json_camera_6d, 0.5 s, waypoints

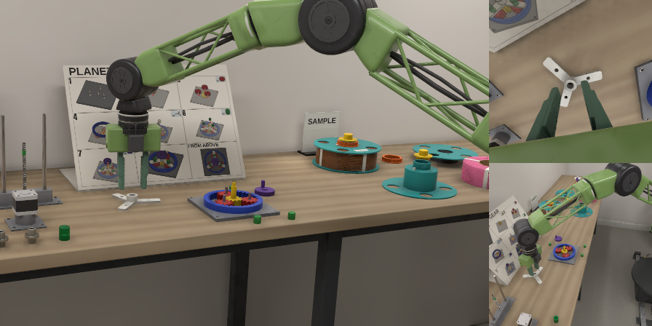R -244 55 1674, -5 97 25, 96 -3 28, 37. Base. Camera 521, 6 -97 -25
{"arm": {"position": [-0.244, 0.055, 1.674], "rotation": [-0.281, -0.259, 0.924, 0.958, -0.025, 0.285], "gripper": 0.037}, "base": [0.000, 0.000, 0.000]}

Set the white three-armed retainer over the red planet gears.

{"arm": {"position": [-0.246, 0.080, 1.680], "rotation": [-0.289, -0.255, 0.923, 0.956, -0.020, 0.293], "gripper": 0.037}, "base": [0.000, 0.000, 0.000]}
